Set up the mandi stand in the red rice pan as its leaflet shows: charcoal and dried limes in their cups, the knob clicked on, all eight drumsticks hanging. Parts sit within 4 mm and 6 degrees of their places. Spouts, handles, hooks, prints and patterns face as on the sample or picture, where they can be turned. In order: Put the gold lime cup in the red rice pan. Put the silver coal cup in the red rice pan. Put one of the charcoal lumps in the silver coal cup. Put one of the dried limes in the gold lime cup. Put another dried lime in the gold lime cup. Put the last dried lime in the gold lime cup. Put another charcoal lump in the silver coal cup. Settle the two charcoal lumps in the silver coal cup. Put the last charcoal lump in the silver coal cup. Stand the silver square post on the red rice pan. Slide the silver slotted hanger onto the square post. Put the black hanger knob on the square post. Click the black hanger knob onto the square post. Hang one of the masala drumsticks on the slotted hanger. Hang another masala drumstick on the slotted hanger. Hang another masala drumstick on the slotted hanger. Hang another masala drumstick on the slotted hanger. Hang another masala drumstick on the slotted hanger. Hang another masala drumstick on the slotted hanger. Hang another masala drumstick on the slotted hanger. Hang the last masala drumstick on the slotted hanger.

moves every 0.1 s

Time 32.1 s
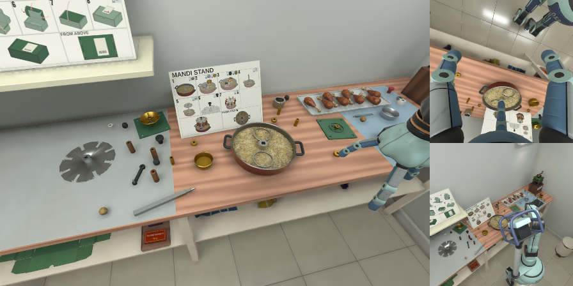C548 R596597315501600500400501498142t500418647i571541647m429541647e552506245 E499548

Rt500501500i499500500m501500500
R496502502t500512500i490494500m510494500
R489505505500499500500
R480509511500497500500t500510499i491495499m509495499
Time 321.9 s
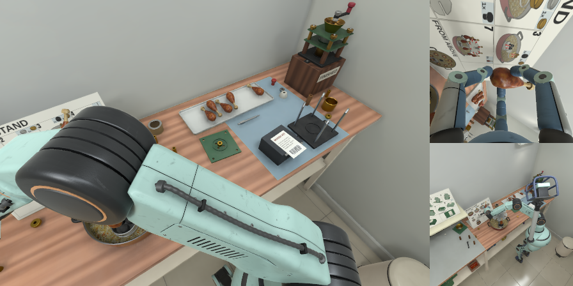C552 R386614346490538592515409539037t500474646i523513646m477513646e467548279 E468552

R463517466511504501500
R469520465513504500500
R478522465514504499500
R500523470515505496500
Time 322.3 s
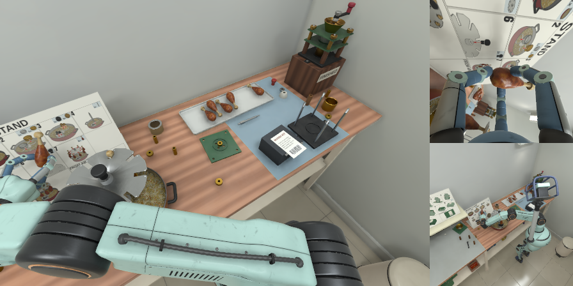C552 R372623331497520598517404521037t500474646i523513646m477513646e454575268 E468552

R522523478515505493500
R535518488512503492500
R541514496508502492500
R539509501505502494500
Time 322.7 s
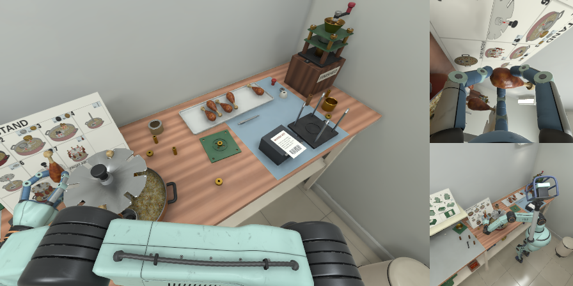C552 R385631324503502600507400502037t500474646i523513646m477513646e453577265 E468552

R533506503503502495500
R527504503502502496500
R523504503
R516503503500501499500
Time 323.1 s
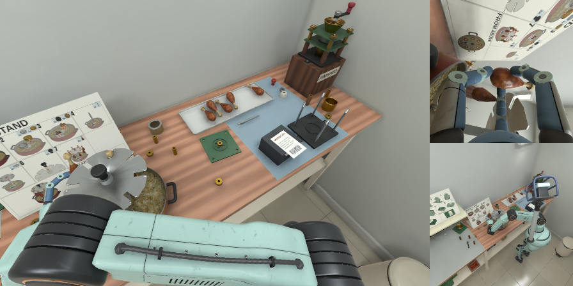C552 R398633325504498600501400498037t500474646i523513646m477513646e455571267 E468552

R510502502500501499500
R505501501
hold
hold
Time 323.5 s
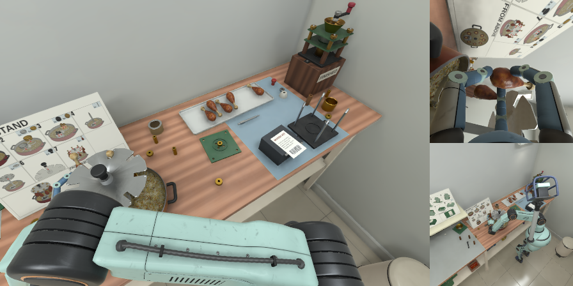C552 R400634326505498600500400498037t500474646i523513646m477513646e455570267 E468552

hold
hold
R505499498
R510498496
R512498495
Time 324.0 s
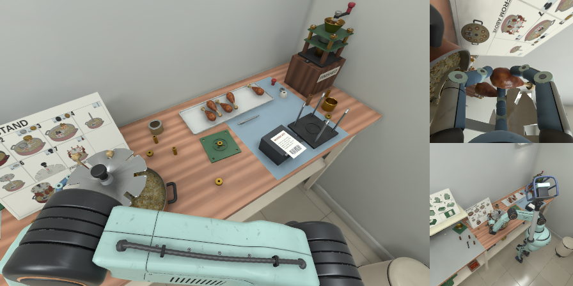C552 R403633324505498600500400498037t500474646i523513646m477513646e456568267 E468552

R511499495
R511499494
R512500493
R511501493
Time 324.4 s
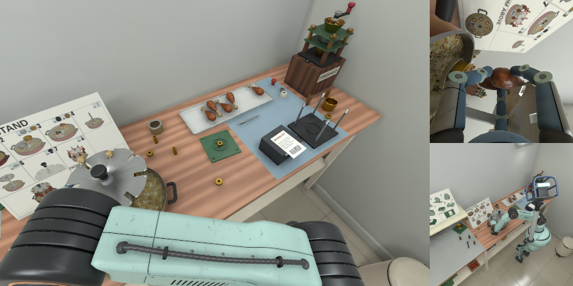C552 R408633322505498600500400498037t500474646i523513646m477513646e457565266 E468552

R510501494
R508501495
R505502497
R503504498
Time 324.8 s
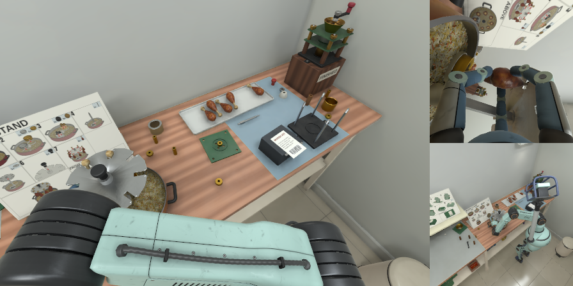C552 R411634320505498600500400498037t500474646i523513646m477513646e457564265 E468552

R501505499
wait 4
R500500500t500506498i492495497m509495497
Rt500501500i499500500m501500500
Rt500498500i502501500m498501500
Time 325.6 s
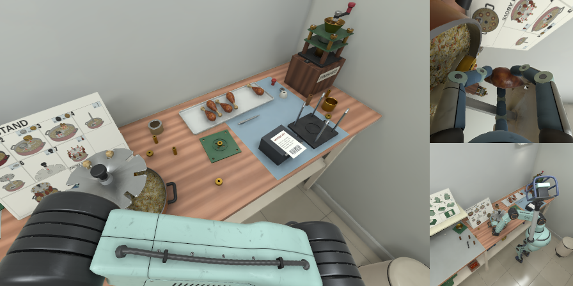C552 R411635320505498600500400498039t500473647i524514646m476513647e457565264 E468552

Rt500496500i503502500m496502500
Rt500494500i505503500m495503500
Rt500494500i505503500m495503500
Rm497502500
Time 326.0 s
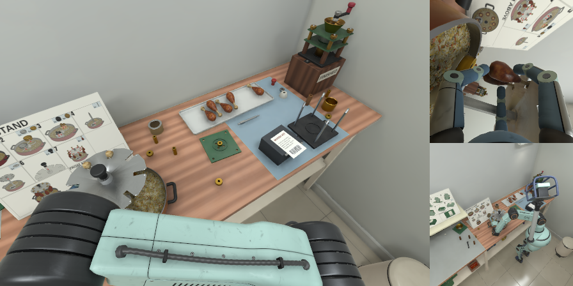C552 R411635320505498600500400498051t500466647i529517646m471516647e457565264 E468552

hold
hold
hold
hold
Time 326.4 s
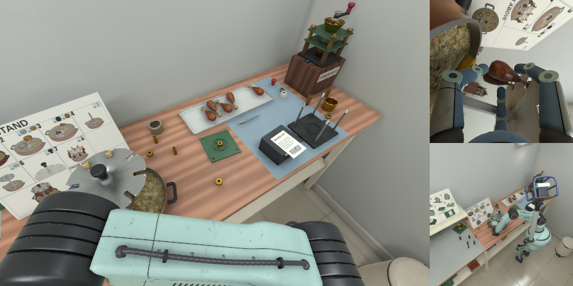C552 R411635320505498600500400498053t500466646i530517646m470517646e457565264 E468552

hold
hold
hold
hold
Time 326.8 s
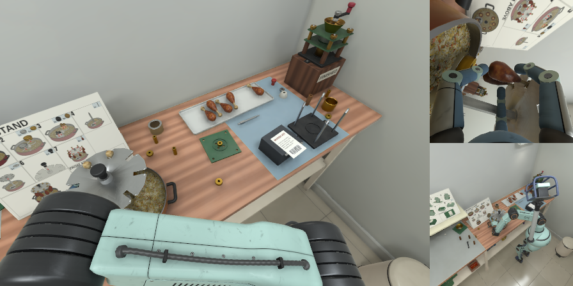C552 R411635320505498600500400498053t500466646i530517646m470517646e457565264 E468552

hold
hold
hold
hold
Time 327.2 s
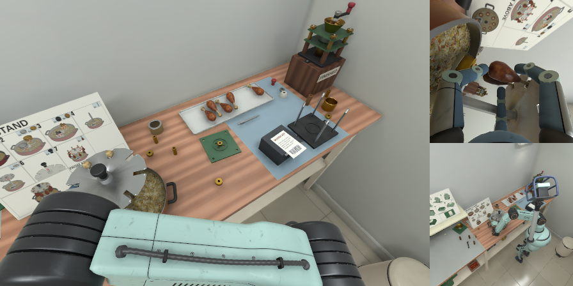C552 R411635320505498600500400498053t500466646i530517646m470517646e457565264 E468552

R500499493t500499500m499501500
R500497485
R499493477
R498490473
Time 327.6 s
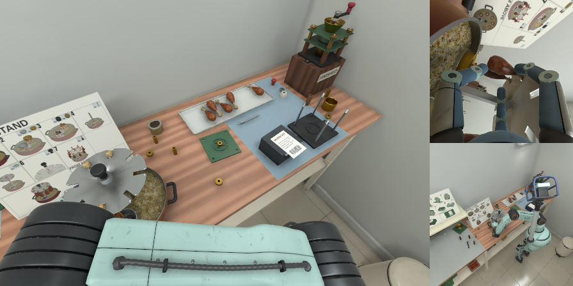C552 R411633312505499600500400499055t500465646i530517646m469518647e457564261 E468552

R497491473498503504500
R496495476496505508500
R496500477495508510500
R497503476493511511500
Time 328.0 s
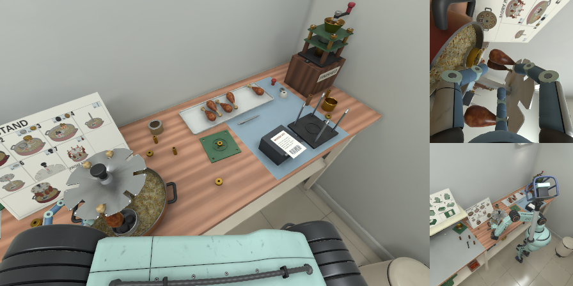C552 R410632301514506599512401504055t500465646i530517646m469518647e458563254 E468552

R498505475492512511500
R499507474491512510500
R500509474490512509500
R500508474490512509500
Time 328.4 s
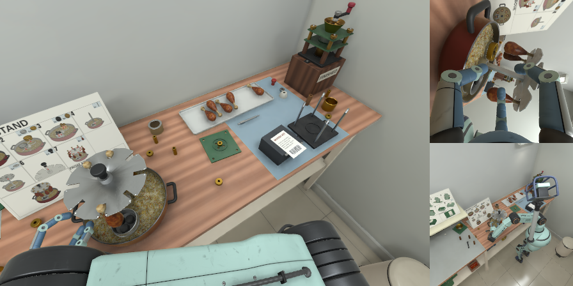C552 R410635289529523593529405514055t500465646i530517646m469518647e457567249 E468552

R500509473489513508500
R500509472488512507500
R501507471487512506500
R504504472486511504500
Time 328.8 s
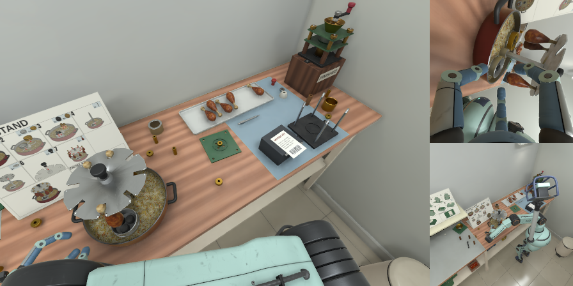C552 R410639276542543580542413525055t500465646i530517646m469518647e457569246 E468552

R508500473485511502500
R513495475485510500500
R522487482485508496500
R531480488484507493500
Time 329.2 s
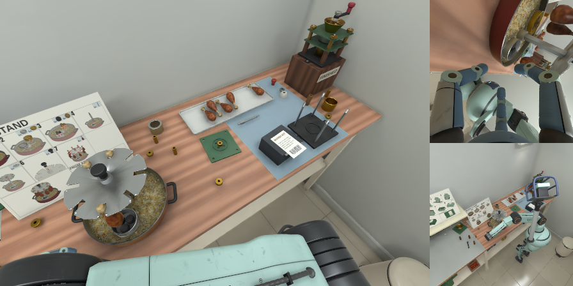C552 R418636266553558562544419538055t500465646i530517646m469518647e459563247 E468552

R537474497485505491500
R542471505487504490500
R543472511488503490500
R544472515489502491500
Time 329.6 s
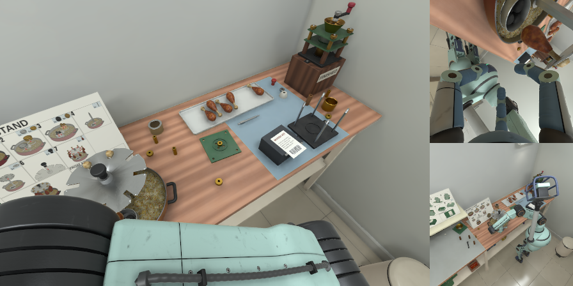C552 R436625268563561547535423553055t500465646i530517646m469518647e468544254 E468552

R543474518490502493500
R543474521490502493500
R542476525490502494500
R541479528490502496500
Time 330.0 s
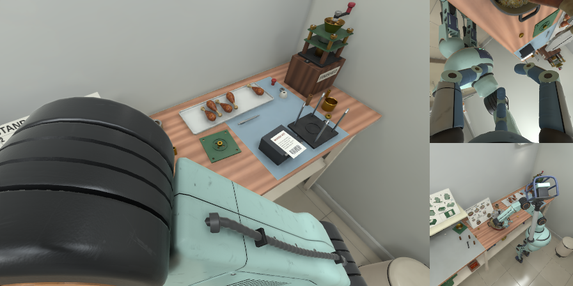C552 R455614276569562536531429563055t500465646i530517646m469518647e481529263 E468552

R540481531491502497500
R540482534491503498500
R537485539491505499500
R532489543492506500500
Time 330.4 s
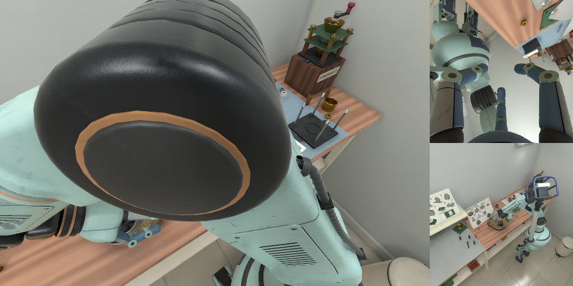C552 R472607292572566522534438571055t500465646i530517646m469518647e496518273 E468552

R524493547494506502500
R516498551495507503500
R509502554496507503500
R503506555498506503500
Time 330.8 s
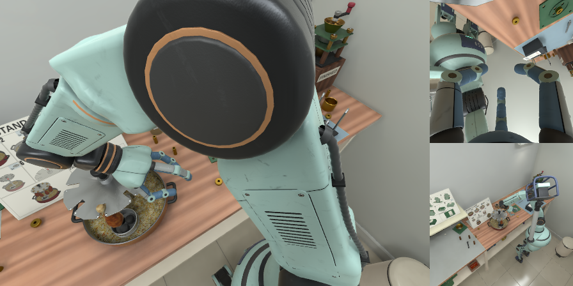C552 R478607313571570509545446571055t500465646i530517646m469518647e503516283 E468552

R498509553498504504500
R496512552498503504500
R495514552499502505500
R495516552498501506500
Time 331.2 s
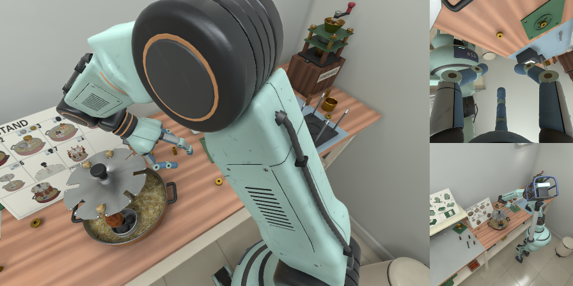C552 R477612336566575503552452570055t500465646i530517646m469518647e500522294 E468552

R495517552498499507500
R496518551498498508500
R498519551498498509500
R500520551497497510500
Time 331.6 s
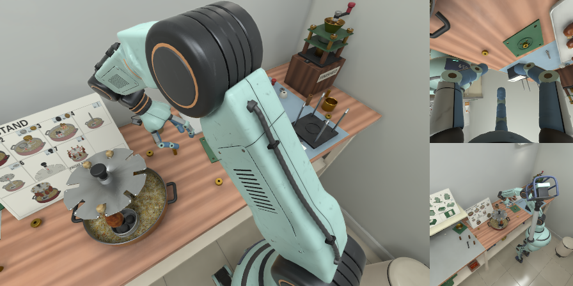C552 R475620358556583500557462573055t500465646i530517646m469518647e498529305 E468552

R503520549497495511500
R506519549498494512500
R509519550498494513500
R511518550499494513500
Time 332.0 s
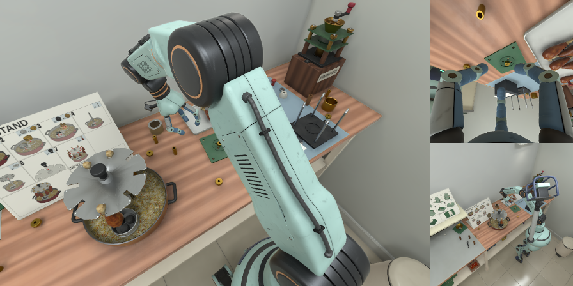C552 R478629379540592499557476579055t500465646i530517646m469518647e501535316 E468552

R512517549501493513500
R513516549502493513500
R514515550503494512500
R515514550505494511500
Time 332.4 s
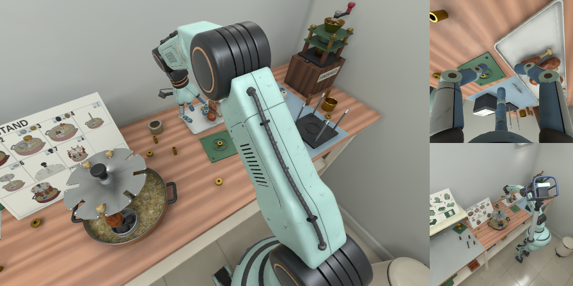C552 R483636401522597505553484583055t500465646i530517646m469518647e507541326 E468552

R516514550506493510500
R516513549507493509500
R516511546507494508500
R515510542507495507500
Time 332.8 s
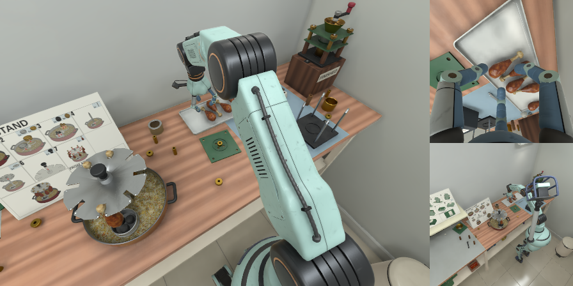C552 R490641422509598515547483587055t500465646i530517646m469518647e513549335 E468552

R514509537507496505500
R512509531507497504500
R510508525506498503500
R508507519504498502500
